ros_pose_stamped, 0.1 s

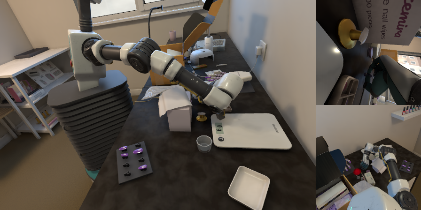R 439 -530 762, 57 50 -65, -65 76 1, 1, tips 18 35 106, 19 57 108, 7 45 65, -10 42 58, -22 42 52. Base. Camera -5 -1057 1195, 31 78 -55, 87 -46 -16
pose: {position: {x: 0.4391, y: -0.5298, z: 0.7624}, orientation: {x: -0.314, y: 0.854, z: 0.151, w: 0.387}}
gripper: {position: 0.0013}
thumb: {thumb_x: 0.0177, thumb_y: 0.0346, thumb_z: 0.1063}
index: {index_x: 0.0187, index_y: 0.0572, index_z: 0.1081}
middle: {middle_x: 0.0067, middle_y: 0.0446, middle_z: 0.0647}
ring: {ring_x: -0.0103, ring_y: 0.0415, ring_z: 0.0577}
little: {little_x: -0.0218, little_y: 0.0417, little_z: 0.0523}
base: {forward: 0.0000, left: 0.0000, turn_left: 0.000}

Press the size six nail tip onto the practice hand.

pose: {position: {x: 0.4364, y: -0.5313, z: 0.7617}, orientation: {x: -0.315, y: 0.855, z: 0.149, w: 0.384}}
gripper: {position: 0.0000}
thumb: {thumb_x: 0.0185, thumb_y: 0.0393, thumb_z: 0.1044}
index: {index_x: 0.0194, index_y: 0.0531, index_z: 0.1061}
middle: {middle_x: 0.0068, middle_y: 0.0447, middle_z: 0.0647}
ring: {ring_x: -0.0105, ring_y: 0.0417, ring_z: 0.0576}
little: {little_x: -0.0215, little_y: 0.0417, little_z: 0.0521}
base: {forward: -0.0001, left: 0.0000, turn_left: 0.000}
